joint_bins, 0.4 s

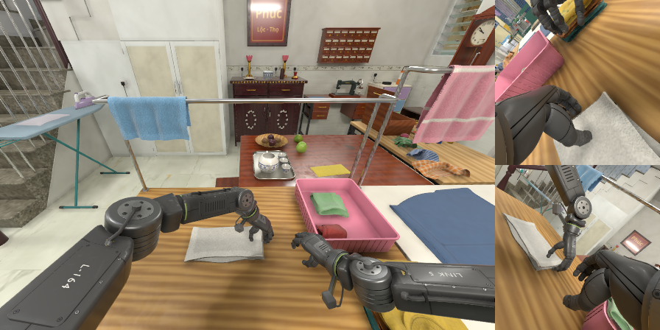R joints 89 67 -124 134 -8 -40 93, 453 -155 880, 36 19 -91, 81 43 41, 36, tips 13 15 105, 18 63 105, 3 63 105, -11 64 102, -23 65 91. L joints 81 7 -108 58 114 -50 -49, 556 -42 801, -1 17 -99, -1 99 17, 38, tips 13 -14 105, 17 -65 105, 3 -65 105, -11 -65 102, -23 -67 92. Torso joints 689. Base. Head 0 32. Camera 144 -2 1381, 85 0 -53, 0 -100 0

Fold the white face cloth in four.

128 128 128 128 128 128 128 112 128 128 128 128 128 128 128 128 128 128 128 128 128 128 128 127 127 129 126 128 128 127 109 128 125 129 128 130 127 128 131 128 128 131 128 128 131 128 128 128 128 128 128 128
